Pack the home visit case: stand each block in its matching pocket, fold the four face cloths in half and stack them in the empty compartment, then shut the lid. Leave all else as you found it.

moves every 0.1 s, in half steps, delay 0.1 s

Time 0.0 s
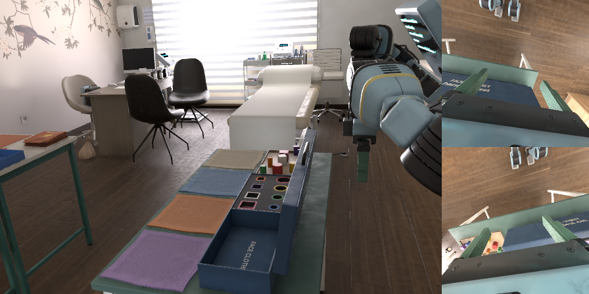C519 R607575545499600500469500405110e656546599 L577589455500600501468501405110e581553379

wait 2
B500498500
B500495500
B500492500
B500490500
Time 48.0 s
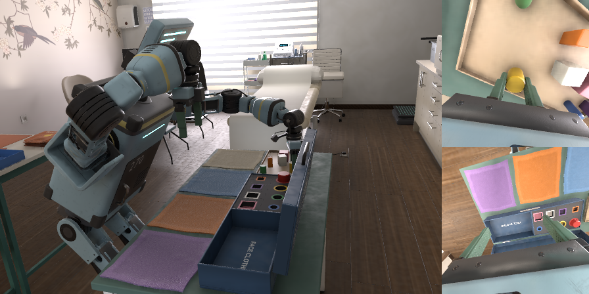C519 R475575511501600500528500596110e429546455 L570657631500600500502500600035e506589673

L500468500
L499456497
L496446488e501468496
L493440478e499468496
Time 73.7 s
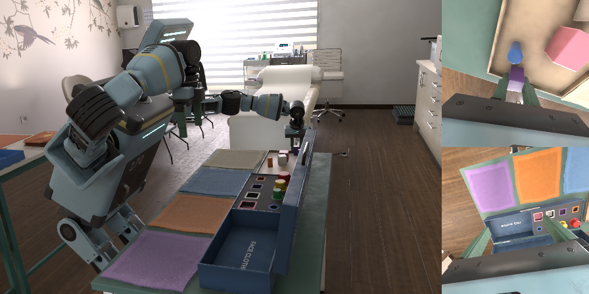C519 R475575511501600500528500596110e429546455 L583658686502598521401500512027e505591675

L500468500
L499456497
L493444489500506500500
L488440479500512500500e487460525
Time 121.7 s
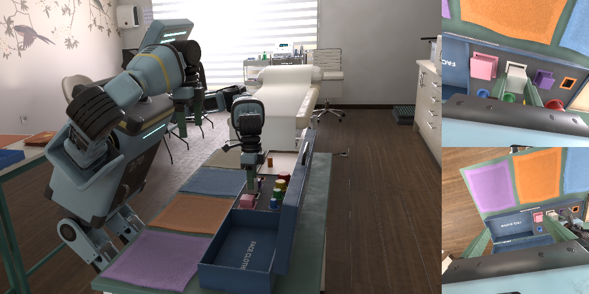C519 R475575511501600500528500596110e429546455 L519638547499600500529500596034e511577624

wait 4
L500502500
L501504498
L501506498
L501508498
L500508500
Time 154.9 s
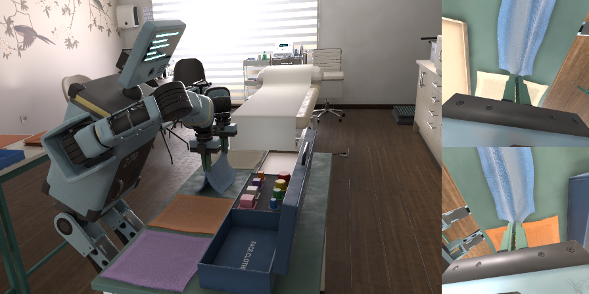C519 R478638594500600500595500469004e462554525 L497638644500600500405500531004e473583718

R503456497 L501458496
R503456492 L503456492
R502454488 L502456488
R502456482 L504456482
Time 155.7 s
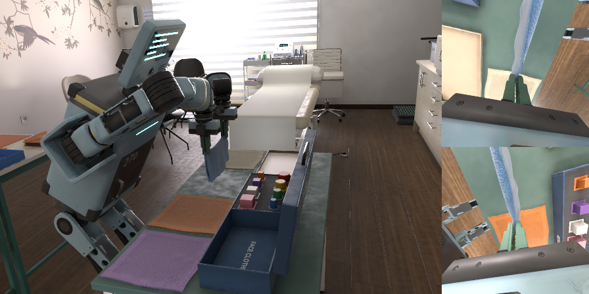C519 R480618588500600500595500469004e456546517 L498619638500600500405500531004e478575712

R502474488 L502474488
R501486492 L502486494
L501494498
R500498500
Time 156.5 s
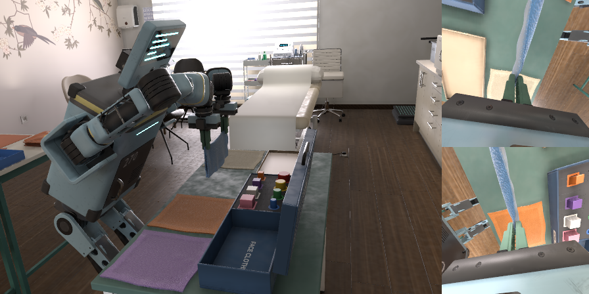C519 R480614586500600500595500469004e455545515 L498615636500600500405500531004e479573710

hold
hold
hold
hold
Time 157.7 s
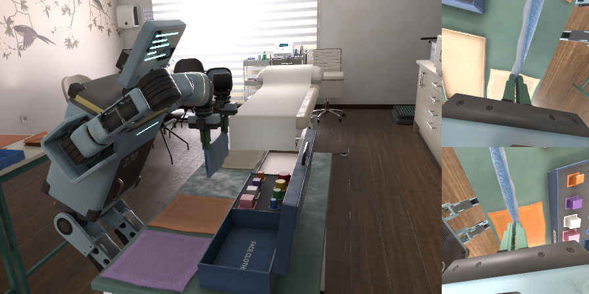C519 R480614586500600500595500469004e455545515 L498615636500600500405500531004e479573710

hold
hold
B500499500
B500496500
L501500498 B500490500
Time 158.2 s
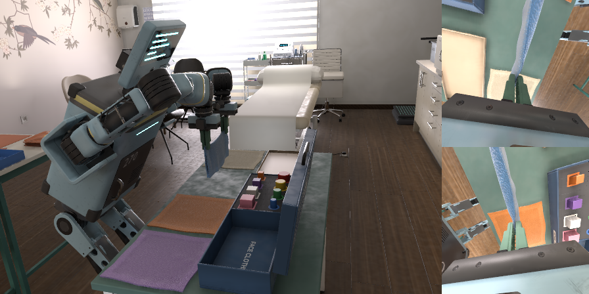C519 R480614586500600499595500469004e455545514 L498615636500600500405500531004e479573709

B500484500
R499500496 B500479500
B500475500
B500471500
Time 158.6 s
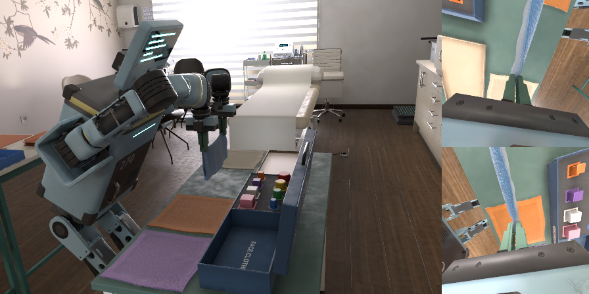C519 R477615577500600499595500469004e452545506 L495615627500600500405500531004e477573701

B500468500
B500466500
B500465500
B500465500
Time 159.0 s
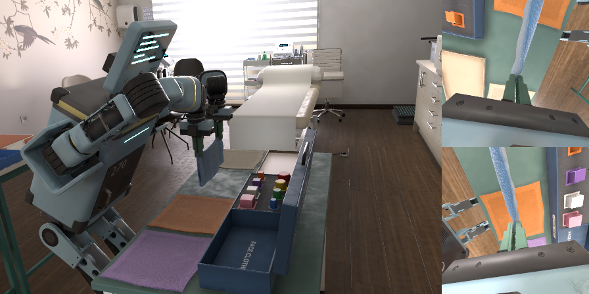C519 R474615565500600500595500469004e449545496 L492615614500600500405500531004e474573690

B500466500
B500468500
B500471501
B500475501
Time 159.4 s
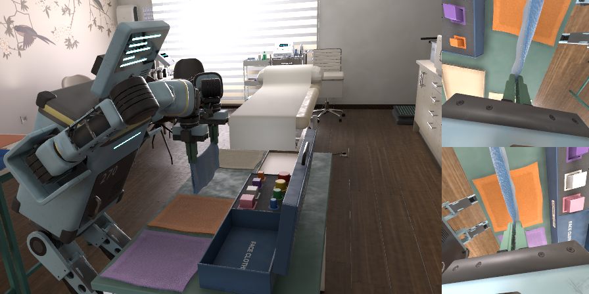C519 R469615550500600500595500469004e445545481 L487615600500600500405500531004e469573676

B500479500
B500484500
B500489500
hold
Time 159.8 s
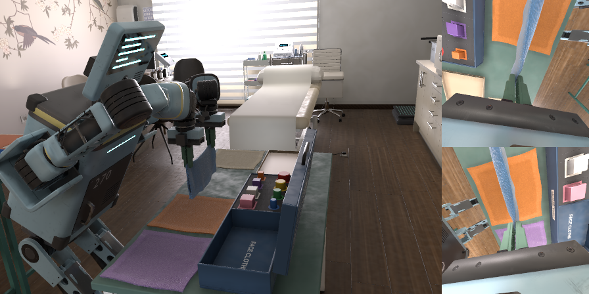C519 R467614542500600500595500469004e442545471 L485615591500600500405500531004e466573666

hold
R501500503500500500500
hold
hold
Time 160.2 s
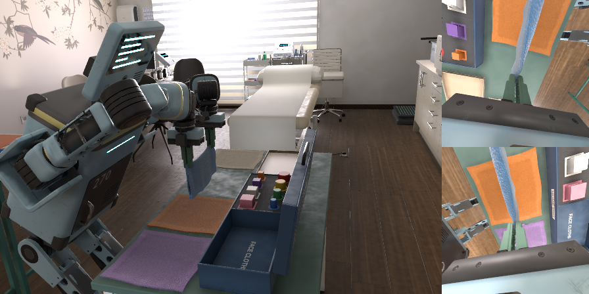C519 R467614542500600500595500469004e442545471 L485615592500600500405500531004e466573666

hold
hold
hold
R499500496 L499500496
R500500487 L500498487
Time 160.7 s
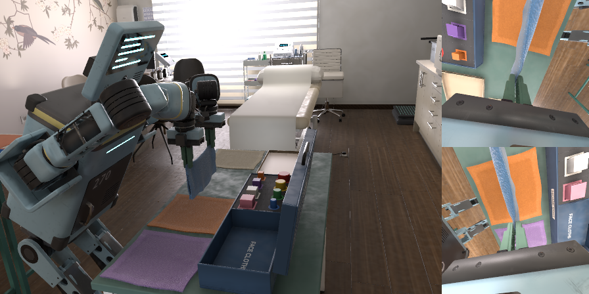C519 R467614541500600500595500469004e442545470 L485615591500600500405500531004e466572665

R502498477 L499498478
R500498468 L500498470
R500498458499500497500 L500498458499500497500
R501496448 L499496447
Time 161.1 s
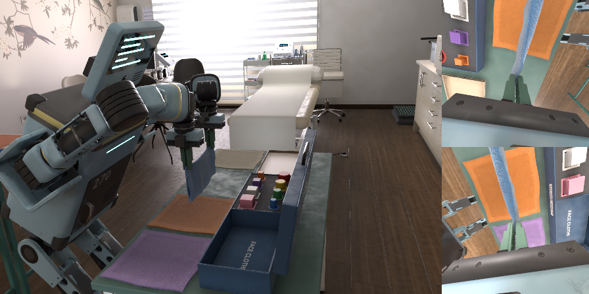C519 R467614535501600500595499469004e440545464 L485615584500600500405500531004e471571660

R500494439 L500494441499498497500
R502494433499498497500 L499496436e531474443
R502496433 L500496434499500497500e529476440
R500496432 L500494434499500496500
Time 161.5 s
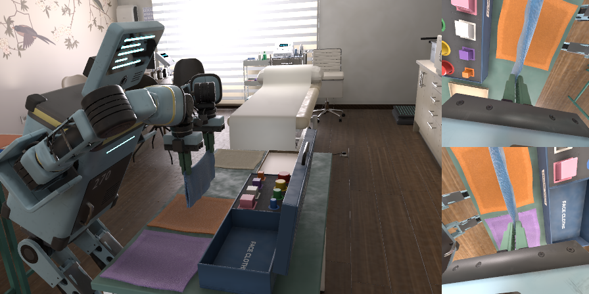C519 R467613520502600499595498470004e435546452 L484614570502600499405502530004e478566648

R500496432499500497500e467500448 L500496434
R502496433e465500450 L500496434499498497500
R502494433499498497500 L500494434
R502496433 L502494435499500497500
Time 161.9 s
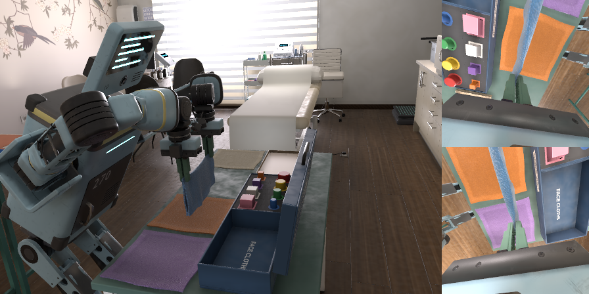C519 R468612506504600499595496470004e428547440 L484613556503600499404504529004e484563633

R502496433499500497500 L502496433499500496500
R504496434497500497500e468520453 L504498434498500495500
R509496433497500497500e472532452 L506498434
R510498434498500495500 L510498436498500495500
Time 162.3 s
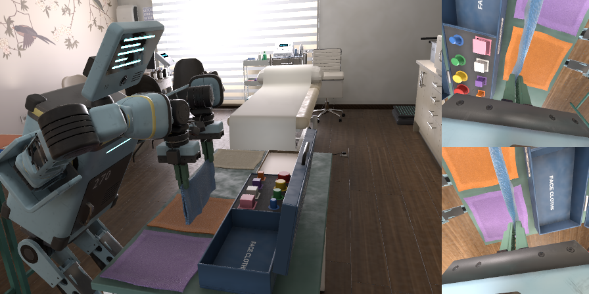C519 R469611491506600498595494471004e421552429 L485612541506600498405506529004e486561619

R513500432 L512498434e502490439
R512498434498500495500 L512498434498500495500e498488438
R514498435498500495500 L515498438498500493500
R517500438498500495500 L519500441498500493500
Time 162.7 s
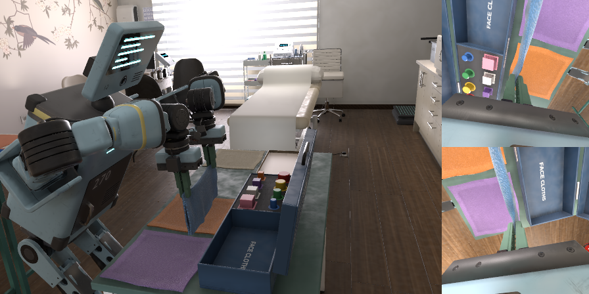C519 R471611478509600497595491471004e415555423 L487611528509600497405509529004e487559608

R524500445498500495500 L525500445498500495500
R530500451498500495500 L529500453498500495500
R535500459498500493500 L537500462498500493500
R541500468498500493500e504502501 L543500468498500493500
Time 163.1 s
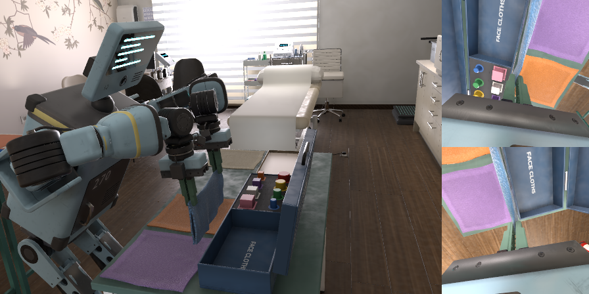C519 R477611466512599496595487471004e411558419 L493611516512599496405513529004e486560597

R547500474498500493500e511500506 L547502474498500493500
R550500477496500492500e518500510 L550502479498500493500
R548502479496500494500 L549500481498500495500
R545502482498500495500 L544500484498500495500
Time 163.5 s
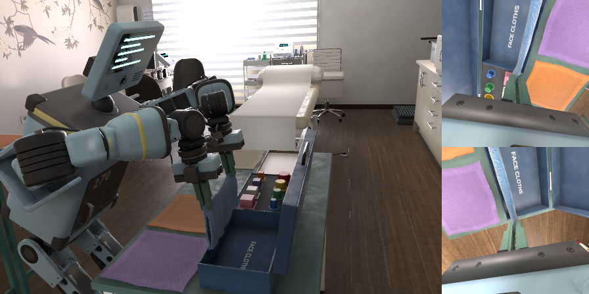C519 R488611460517598494594482471004e415559421 L505612510516599495406517529004e485562590

R537500485498500493500 L536500487498500495500
R527500488 L529500489498500495500
R517500493 L520500492499500496500
R510500495 L512500496
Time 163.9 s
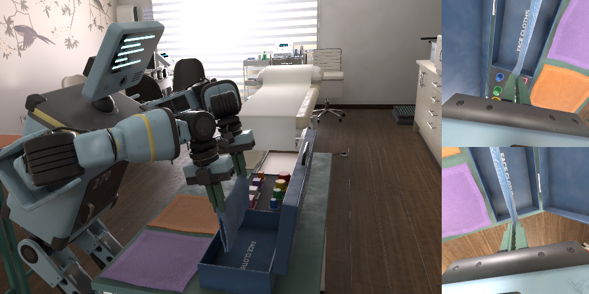C519 R495611457519598494594480471004e417560422 L511612508519598494406520529004e485563587

R505500498
hold
hold
hold
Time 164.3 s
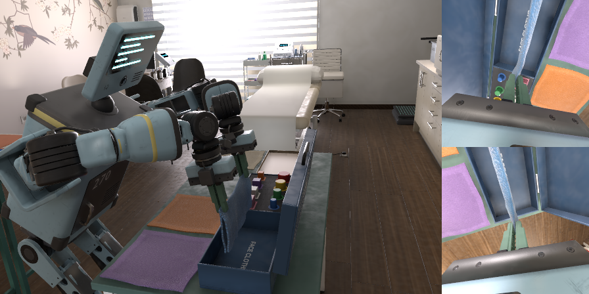C519 R496611457519598494594480471004e418560423 L512612508519598494406520529004e485563586

hold
hold
hold
hold
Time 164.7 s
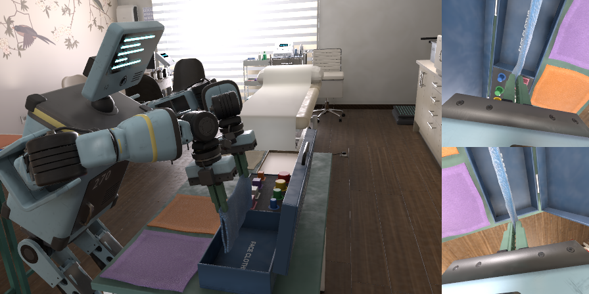C519 R496611457519598494594480471004e418560423 L512612508519598494406520529004e485563586

hold
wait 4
R504502499499500497500 L504504499
R510506497 L511508498499500497500
R519514494499500497500 L518512496
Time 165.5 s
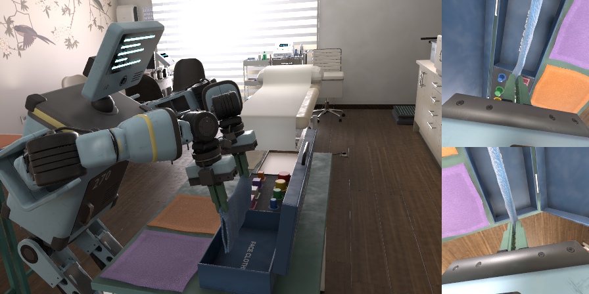C519 R496612457520598493593479471004e418560423 L513613507520598494406521529004e485564586

R528518493 L527518495499500497500
R534522493499500496500 L534524493499500496500
R539526492 L539526490500500494500
R539526490498500495500 L539526490498500495500
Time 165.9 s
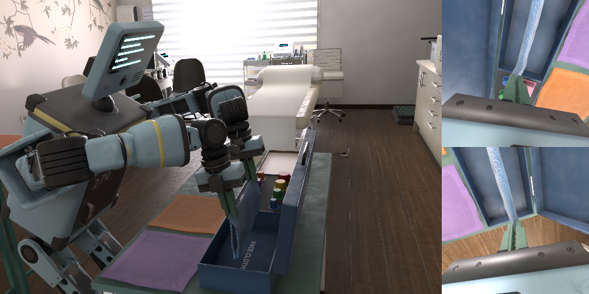C519 R504617455522597493593477471004e423563425 L520617506522597493407523529004e485567583

R539528490498500493500 L539526492498500495500
R535528491e521508514 L537526492
R533528490499500497500e519512513 L533528490499500496500
R530526492e518518510 L530528492
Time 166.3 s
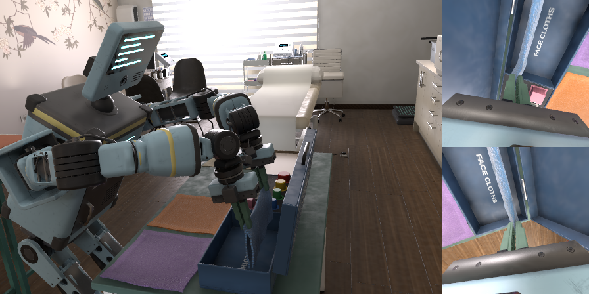C519 R512623453524597493592475471004e427566428 L528624504524597492408526528004e485572580

R525530494499500497500e516516510 L525530494
R522530493 L521530495
R519530494 L519530494
R514526496 L515526495
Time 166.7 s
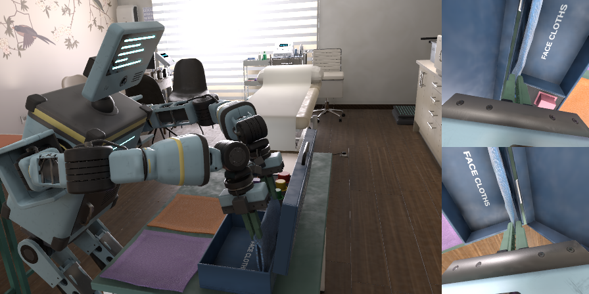C519 R517630452525597492592474471004e431570430 L533630502525597492408526528004e485577576

R507524498 L507524498
R498520499 L497520501
R490518503 L490518503
R483516505 L485516505500500500500
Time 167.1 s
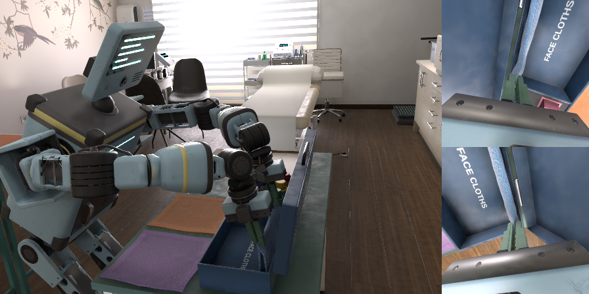C519 R517635452525596492592474471004e431572430 L533635502525596492408526528004e485579576

R481516506500500500500 L481516506
R479516505 L478516507
R477516505501500503500 L478516507501500503500
R477516507 L478516507
